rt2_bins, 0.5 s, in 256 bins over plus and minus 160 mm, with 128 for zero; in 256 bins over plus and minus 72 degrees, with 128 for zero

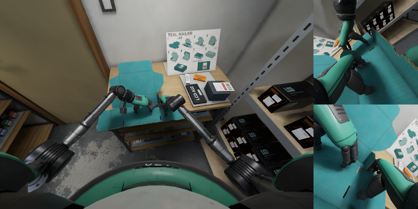R 464 -45 841, 1 1 -100, 98 20 1, 83, tips 15 -2 125, 22 96 125, 4 96 125, -12 97 121, -27 94 107. L 445 82 837, 0 0 -100, -20 98 0, 71, tips 15 -3 124, 21 -90 126, 4 -88 125, -13 -91 122, -27 -93 108. Base. Head 0 53. Camera 83 1 1409, 59 0 -81, 0 -100 0

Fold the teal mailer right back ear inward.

0 136 84 145 128 128 128 34 128 128 128 127 128 128 128 128 128 128 128 128 128 128 128 128 128 128 128 128 128 44 128 128 128 128 127 128 128 126 128 128 128 128 128 128 128 128 128 128 128 128
